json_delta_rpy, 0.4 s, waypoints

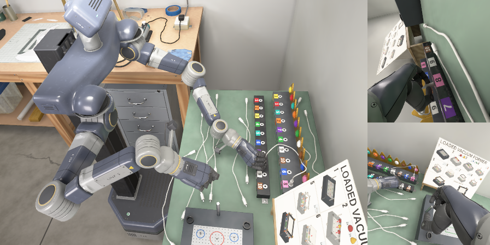R 440 -350 260, 5 26 -97, 99 -17 1, 16, tips 17 25 106, 17 70 108, 6 43 74, -10 41 66, -21 39 59. L 673 -133 45, 88 15 -45, -21 98 -7, 0, tips 16 -35 106, 19 -55 108, 6 -45 63, -10 -43 56, -22 -42 51. Base. Camera 533 -790 1032, -18 64 -74, 98 15 -11

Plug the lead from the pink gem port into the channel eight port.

{"right": {"position": {"x": 2.0, "y": -0.6, "z": -1.0}, "rotation": {"roll": 0.0, "pitch": 0.1, "yaw": 0.0}, "grip": 0.18, "thumb": {"thumb_x": -0.5, "thumb_y": -0.6, "thumb_z": 0.0}, "index": {"index_x": 0.2, "index_y": 1.0, "index_z": 0.1}, "middle": {"middle_x": 0.0, "middle_y": -0.1, "middle_z": -0.6}, "ring": {"ring_x": -0.1, "ring_y": 0.0, "ring_z": -0.4}, "little": {"little_x": -0.3, "little_y": 0.0, "little_z": -0.7}}, "left": {"position": {"x": 0.0, "y": 0.0, "z": -2.0}, "rotation": {"roll": 0.2, "pitch": 0.5, "yaw": 0.2}, "thumb": {"thumb_x": 4.6, "thumb_y": -19.1, "thumb_z": -11.4}, "index": {"index_x": 4.8, "index_y": 19.3, "index_z": -13.1}, "ring": {"ring_x": -0.1, "ring_y": -0.3, "ring_z": -0.2}, "little": {"little_x": 0.4, "little_y": 0.0, "little_z": 0.0}}, "base": {"forward": -0.6, "left": -0.3, "turn_left": 0.0}}
